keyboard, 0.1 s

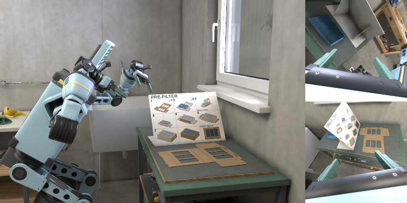R -163 207 1364, 68 62 39, 54 -6 -84, 110. L -55 244 1916, 29 66 -69, -61 -43 -67, 110. Base. Camera 1294, 0 17 98, 100 1 0

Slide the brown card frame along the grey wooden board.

B 14 -12 -1.3
